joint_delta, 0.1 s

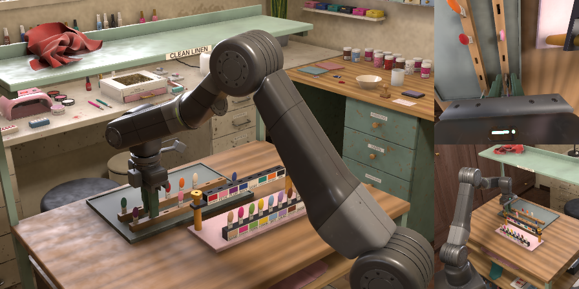R joints -37 48 66 0 66 111, 574 307 48, 0 0 -100, -96 -29 0, 19. Torso joints 406. Base. Camera -573 523 706, 87 -29 -39, -33 -94 -3

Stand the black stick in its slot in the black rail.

R501498503501495499481 B500500500
